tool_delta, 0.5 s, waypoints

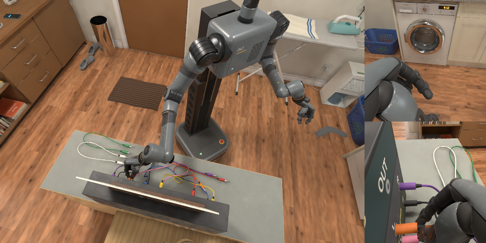R -207 970 276, -14 84 -52, -79 22 57, 0, tips 14 40 122, 24 55 125, 6 45 64, -14 43 56. L 727 908 581, -1 82 -57, -97 -14 -19, 12, tips 17 -27 123, 25 -66 125, 6 -44 75, -13 -40 67. Base. Camera 1076, 4 85 52, 100 -5 0

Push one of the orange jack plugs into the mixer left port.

R500498501501500499514t503485501i501513499m500499510r500498510 L501501502500500500500t500501500i500500500m500500499r500500500 B500500501
